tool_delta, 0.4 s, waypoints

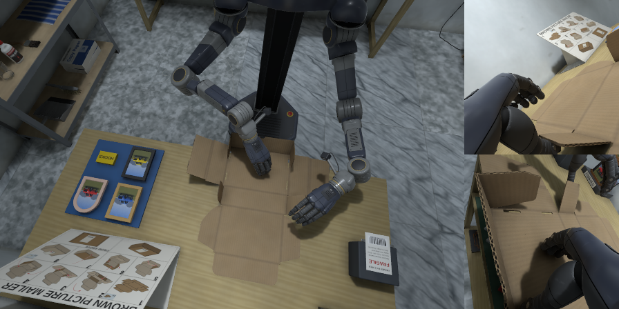R 92 852 334, 0 100 -1, 59 -1 -81, 85, tips 14 -3 125, 21 97 126, 4 97 124, -12 99 122, -28 99 105. L 213 794 123, -52 78 -36, 64 63 45, 67, tips 15 -6 125, 21 -88 126, 4 -88 125, -12 -89 122, -28 -90 109. Base. Camera 1668, -2 92 39, 100 2 0

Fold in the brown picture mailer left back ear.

R500498508501500500501t501500500i500500500m500501501r500500500l499500500 L541457520490500500499t500499500i500499500m500500500r500500500l500500500 B500500500
